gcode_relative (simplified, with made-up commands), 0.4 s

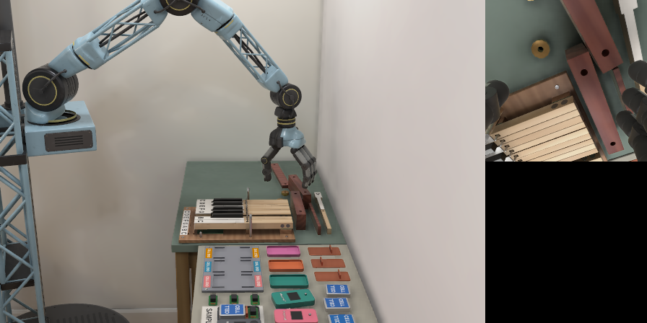R 777 -202 109, 4 -4 -100, 73 -69 6, 119, tips 0 -72 176, 30 70 178, 0 71 178, -30 70 178. Camera 5 -2009 833, 30 90 -32, 95 -32 0

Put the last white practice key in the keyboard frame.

G91 G1 X28.5 Y38.6 Z-4.4 A2.2 B2.6 C13.9 S119.7
